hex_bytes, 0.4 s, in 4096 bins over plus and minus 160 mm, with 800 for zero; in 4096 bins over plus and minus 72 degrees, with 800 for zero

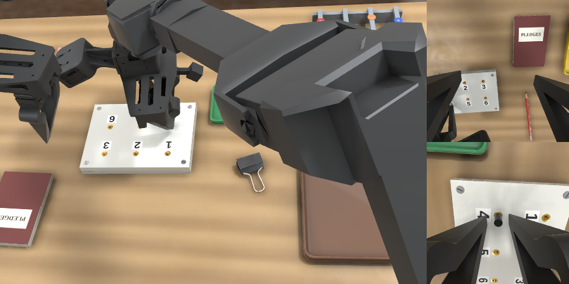R -126 558 443, -1 100 -1, 5 -1 -100, 20. L -256 422 336, 0 100 0, -98 0 20, 66. Camera 592, -9 81 58, 99 11 0

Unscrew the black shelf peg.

81D7E580F81D807DAAB44800800800800800800000
